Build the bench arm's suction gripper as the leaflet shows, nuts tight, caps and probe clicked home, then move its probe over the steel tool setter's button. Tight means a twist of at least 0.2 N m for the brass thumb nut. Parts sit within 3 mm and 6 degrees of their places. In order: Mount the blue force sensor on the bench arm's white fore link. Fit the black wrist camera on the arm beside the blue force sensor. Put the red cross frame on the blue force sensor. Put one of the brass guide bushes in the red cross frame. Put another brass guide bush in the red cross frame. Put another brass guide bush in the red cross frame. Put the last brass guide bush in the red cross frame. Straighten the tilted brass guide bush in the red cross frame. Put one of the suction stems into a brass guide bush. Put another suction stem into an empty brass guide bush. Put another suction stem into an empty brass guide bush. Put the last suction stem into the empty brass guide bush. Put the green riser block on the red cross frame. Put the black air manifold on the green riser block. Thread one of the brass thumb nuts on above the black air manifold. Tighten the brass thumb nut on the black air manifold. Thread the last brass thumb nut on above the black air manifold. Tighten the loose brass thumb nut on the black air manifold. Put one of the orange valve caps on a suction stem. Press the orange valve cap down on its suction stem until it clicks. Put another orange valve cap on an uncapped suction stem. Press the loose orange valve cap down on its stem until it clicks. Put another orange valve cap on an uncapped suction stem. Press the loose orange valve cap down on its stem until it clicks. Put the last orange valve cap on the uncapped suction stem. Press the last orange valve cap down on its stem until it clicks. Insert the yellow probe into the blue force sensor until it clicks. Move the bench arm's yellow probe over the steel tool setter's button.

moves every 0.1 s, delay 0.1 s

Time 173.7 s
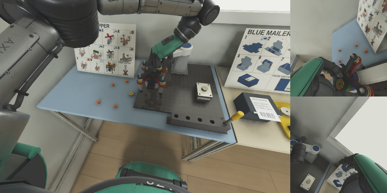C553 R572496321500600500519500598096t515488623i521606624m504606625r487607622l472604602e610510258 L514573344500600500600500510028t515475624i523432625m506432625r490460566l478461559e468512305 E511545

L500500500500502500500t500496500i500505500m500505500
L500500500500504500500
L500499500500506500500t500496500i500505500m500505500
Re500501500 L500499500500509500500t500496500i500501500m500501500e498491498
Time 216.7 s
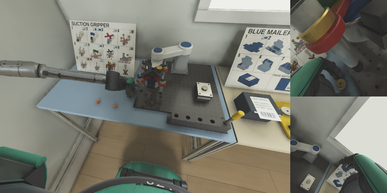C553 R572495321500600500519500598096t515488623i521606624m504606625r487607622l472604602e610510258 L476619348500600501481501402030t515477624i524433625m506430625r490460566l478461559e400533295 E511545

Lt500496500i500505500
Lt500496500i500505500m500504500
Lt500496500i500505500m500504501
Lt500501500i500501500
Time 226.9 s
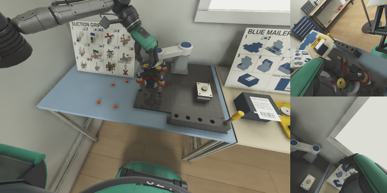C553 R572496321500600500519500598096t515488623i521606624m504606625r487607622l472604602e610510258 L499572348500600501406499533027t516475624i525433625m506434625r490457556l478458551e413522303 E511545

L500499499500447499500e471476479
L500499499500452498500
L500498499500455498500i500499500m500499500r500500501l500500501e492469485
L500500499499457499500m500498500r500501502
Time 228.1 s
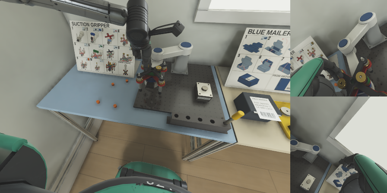C553 R572496321500600500519500598096t515488623i521606624m504606625r487607622l472604602e610510258 L499571348501600500521500402028t515474624i524432625m507431625r490460564l478461558e427498300 E511545

L501500499500442501500
L501499499500442501500e551508509
L501501499499442501500
L501502499499444501500
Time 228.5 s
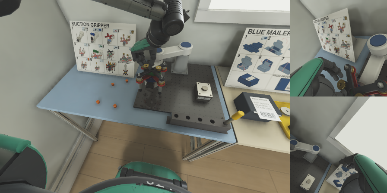C553 R572496321500600500519500598096t515488623i521606624m504606625r487607622l472604602e610510258 L499571348501600501586500449028t515474624i524432625m507431625r490460566l478461559e447501304 E511545

L501502499499450501500e531519505
L500502500499460500500
L500501500500478500500
hold
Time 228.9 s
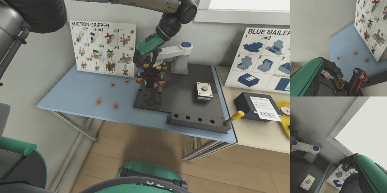C553 R572496321500600500519500598096t515488623i521606624m504606625r487607622l472604602e610510258 L499572348500600500599500513028t515474624i524432625m507431625r490460566l478461559e456507306 E511545

hold
L499499499500502500500i500501500m500502500
L500500500500504500500t500496500i500505500m500505500
L500500500499506500500m500505500
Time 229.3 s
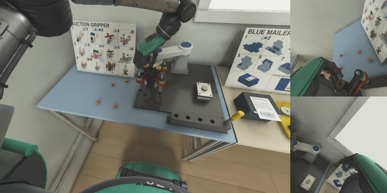C553 R572495321500600500519500598096t515488623i521606624m504606625r487607622l472604602e610510259 L499572348500600500599500514027t515474624i524432625m507432625r490460566l478461559e457507306 E511545

L500500500499509500500i500505500m500506500
L500499500500517500500t500497501i500506500m500501500
L500500499501527500500t500497499i500502499m500502499e487486496
L499500499500541500500t501490497i499505498m499505497r500500498l501500498
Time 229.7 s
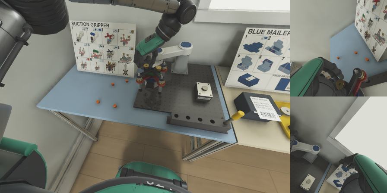C553 R572496321500600500519500598096t515488623i521606624m504606625r487607622l472604602e610510258 L499572348500600500600500494020t515471625i524438626m507436626r490460566l478461559e453504305 E511545

L499500499500553500500t501483494i498507497m499509496r500500497
L499499500500559500500t501482494i498508497l501500497e457484492
L498499500500560500500i499509497m500508497r500500497
L498499500500560500500t500483495r500500497l501500497e447495489
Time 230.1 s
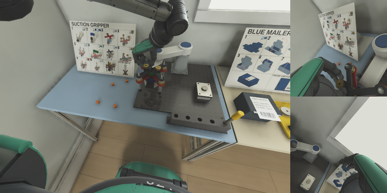C553 R572496321500600500519500598096t515488623i521606624m504606625r487607622l472604602e610510258 L499572348500600500575500434017t516470624i523438625m506438625r490460564l479461557e442499303 E511545

L498499500500560500500i499508498r500500497
L497499500500560499500t499483495r500500497l500500498e444511486
L497500500500559499500r500500497l500500498
L498499500500554499500e459517487
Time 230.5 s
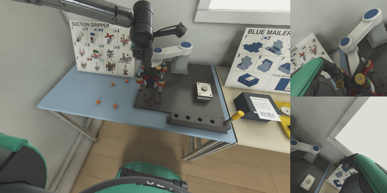C553 R572496321500600500519500598096t515488623i521606624m504606625r487607622l472604602e610510258 L499572348500600500497500400017t517470624i524438625m506438625r490460560l479461554e419500299 E511545

L498499501500548499500t498484495r500499498l500499498
L498499501500544499500
L498499502500542499500
L499499502500541499500t498484495i498510497r499499499l500499499e491533506
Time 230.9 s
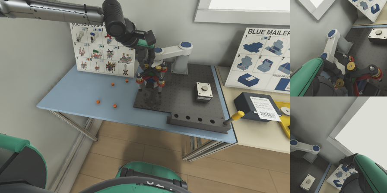C553 R572496321500600500519500598096t515488623i521606624m504606625r487607622l472604602e610510258 L499572348500600501431500428017t516469624i524437626m506437625r490459558l479460552e406507295 E511545

L499499502499542499500
L498500502499545499500
L499500502499548500500i499509497r500499499l500499499
L500499502499553500500
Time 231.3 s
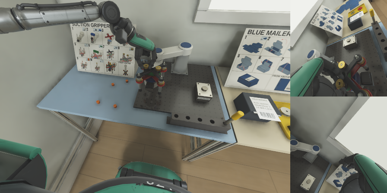C553 R572496321500600500519500598096t515488623i521606624m504606625r487607622l472604602e610510259 L499573348500600501402500482017t515469624i524438625m506437625r490459557l478459551e406520299 E511545

L500499502499557500500e543514523
L501499501499560499500
L502499501499560500500e561504519
L502499501498554500500
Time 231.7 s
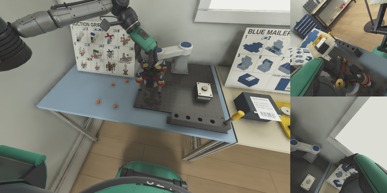C553 R572495321500600500519500598096t515488623i521606624m504606625r487607622l472604602e610510258 L498572348501600501426500567017t515470624i524438625m506437625r490458556l478458551e428526309 E511545

L502499500499544501500
L502499500499527501500
hold
L502499500499502500500
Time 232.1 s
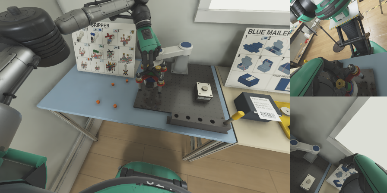C553 R572496321500600500519500598096t515488623i521606624m504606625r487607622l472604602e610510258 L498573348501600500469500595017t515469624i525438625m506437625r490458556l478458551e441527311 E511545

hold
hold
L501498500500499500500t499487496i498507498m500507498r500499500
L500497501500496500500t500495498i499503499m500503499
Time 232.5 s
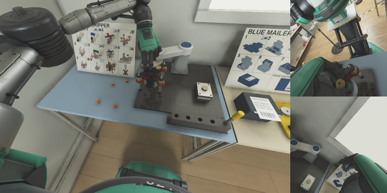C553 R572496321500600500519500598096t515488623i521606624m504606625r487607622l472604602e610510259 L499573348501600500471500596017t515469624i525438625m506437625r490458556l478458551e442527311 E511545

L500497501500487500500t500501500i500499500m500499500r500501500e488495499
L500497501500475500500i500499500r500501500
L499497500500461500500t500502500i500499499m500499499
L499497500499450500500t500503500i500499499m500498499e448499489
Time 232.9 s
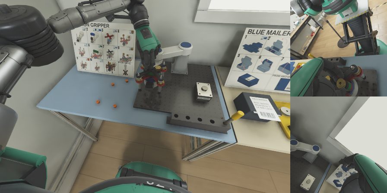C553 R572496321500600500519500598096t515488623i521606624m504606625r487607622l472604602e610510258 L498572349500600501441499581021t515471624i525435626m506435625r490458556l478458550e432526310 E511545

L498498500499445499500t500504500i500498500m500497500
L499499500499443499500t500502500i500498500m500497500e447493479
L499499499500443499500m500499500
L500499499500444499500e463483477
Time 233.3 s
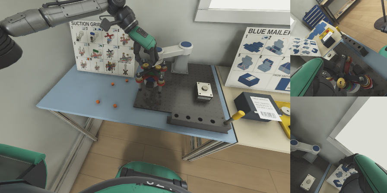C553 R572495321500600500519500598096t515488623i521606624m504606625r487607622l472604602e610510258 L498571349499600501401499514027t515474624i525432625m506432625r490458556l478458550e411523302 E511545

L500499499500449499500e475475481
L500498499500454498500
L500500499500456499500i499499500r500500503l501502502
L500499499500456499500t500501500r500501503l501502505e503474493
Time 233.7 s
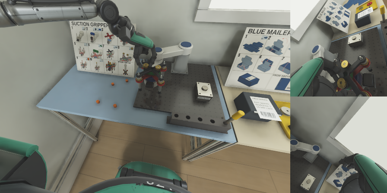C553 R572495321500600500519500598096t515488623i521606624m504606625r487607622l472604602e610510259 L498571349500600501415500448027t515474624i525432625m506432625r490458557l478459551e404513295 E511545

L501499499500457500500r500501507l500501504e512471497
L500499500500455500500l500501506
L500501500500451501500e528477507
L500500500500448501500m500499500r500500502l501501504
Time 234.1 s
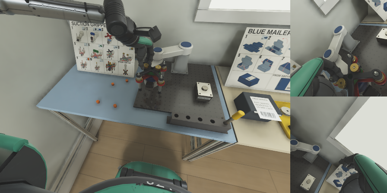C553 R572495321500600500519500598096t515488623i521606624m504606625r487607622l472604602e610510259 L498571348501600500456500410028t515475624i524432625m506432625r490459563l478461557e408505295 E511545

L501499501500446501500r500500502e546481512
L501500500500444501500r500500502
L501499500500444501500e555492512
L501499500500444501500
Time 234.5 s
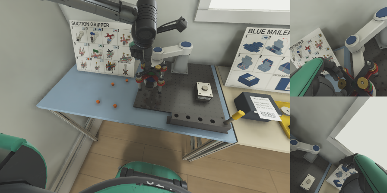C553 R572495321500600500519500598096t515488623i521606624m504606625r487607622l472604602e610510258 L498571348501600500542500409028t515475624i524432625m506431625r490459565l479461560e430497300 E511545

L501500499500444502500e552505510
L501501499499444501500
L502501499499444501500e541516507
L501503499499448501500
